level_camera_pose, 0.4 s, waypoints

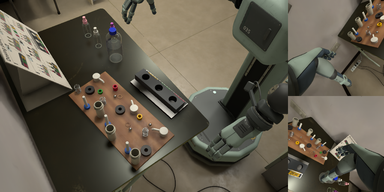R -3 491 651, 0 100 0, -88 0 -47, 81, tips 13 -10 103, 18 89 104, 3 90 105, -11 90 102. L 233 612 256, 0 100 0, 88 0 47, 81, tips 13 10 103, 18 -89 104, 3 -89 105, -11 -90 102. Base. Camera 827, 1 83 56, 100 -1 0
R499623413500600500412500453081t500500500i500500500m500500500r500500500 L558653314500600500588500547081t500500500i500500500m500500500r500500500 B500500500

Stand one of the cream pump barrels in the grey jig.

B540477615
